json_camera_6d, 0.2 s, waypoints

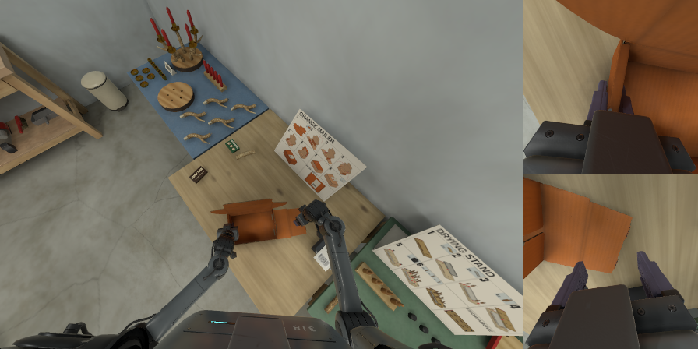R 202 213 854, -1 36 93, 83 -52 21, 76. L -161 268 905, -6 -9 99, 99 -12 5, 14. Base. Camera 965, 0 -36 -93
{"right": {"position": [0.202, 0.213, 0.854], "rotation": [-0.562, -0.776, 0.288, 0.827, -0.522, 0.208], "gripper": 0.076}, "left": {"position": [-0.161, 0.268, 0.905], "rotation": [-0.115, -0.989, -0.094, 0.992, -0.119, 0.046], "gripper": 0.014}, "base": [0.000, 0.000, 0.000]}

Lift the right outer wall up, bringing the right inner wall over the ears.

{"right": {"position": [0.242, 0.216, 0.880], "rotation": [-0.387, -0.858, 0.339, 0.922, -0.365, 0.130], "gripper": 0.076}, "left": {"position": [-0.162, 0.270, 0.910], "rotation": [-0.112, -0.987, -0.119, 0.992, -0.118, 0.048], "gripper": 0.011}, "base": [0.000, 0.000, 0.000]}
